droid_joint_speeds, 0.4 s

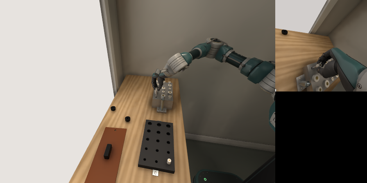R joints 106 54 -102 106 -118 94 -83, 571 -264 994, 0 -1 -100, 67 -74 0, 6, tips 15 35 124, 24 57 126, 6 54 125, -10 43 56, -22 42 51. Torso joints 639. Base. Camera 583 391 1439, 13 -80 -59, -99 -15 -1

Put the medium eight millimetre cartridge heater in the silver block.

[-0.04, 0.00, -0.02, 0.01, -0.03, -0.03, 0.03, 1.00, 0.000, 0.000, 0.000, 0.000, 0.000, 0.000, 0.000, 0.000, 0.000, 0.000, 0.000, 0.000, 0.000, 0.000, 0.000, 0.000, 0.000, 0.000, 0.000]
